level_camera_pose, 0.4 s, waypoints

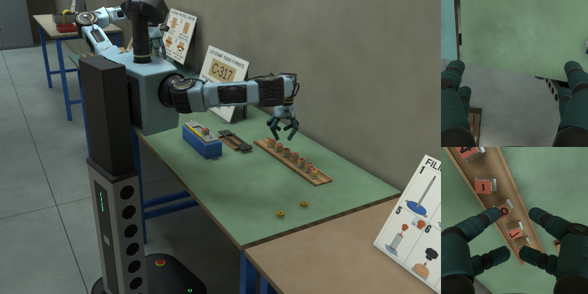R 248 720 1645, -2 100 0, -100 -2 -6, 32, tips 19 -24 131, 19 24 131, -19 13 105, -19 -13 105. L -314 512 2119, 0 100 0, 63 0 -77, 112, tips 19 66 131, 19 -66 131, -19 -66 131, -19 66 131. Base. Camera 826, 0 42 91, 100 0 0
R562680661498600500400498494032t500500500i500500500m500500500r500500500 L421628780500600500563500423112t500500500i500500500m500500500r500500500 B500500500

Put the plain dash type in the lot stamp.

R575689657500600500400500500032m500500501r500500501
